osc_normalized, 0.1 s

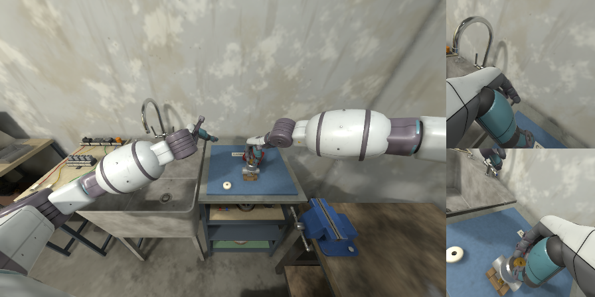R 732 2 140, -1 1 -100, 79 61 0, 17, tips 22 39 153, 34 76 155, 8 78 155. L 736 226 253, 68 -46 -57, -56 -83 0, 44, tips 22 -14 153, 22 -101 154, 8 -54 93. Camera 163 20 654, 76 18 -62, 23 -97 0

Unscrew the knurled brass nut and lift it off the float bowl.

[0.000, 0.000, 0.000, -0.001, 0.004, -0.086, 0.70, 0.000, 0.000, 0.000, 0.002, 0.006, -0.001, 0.000, 0.000, 0.000, 0.000, 0.000, 0.000, 0.000, 0.000, 0.000, 0.26, 0.000, 0.000, 0.000, 0.000, 0.000, 0.000, 0.000, 0.000, 0.000]
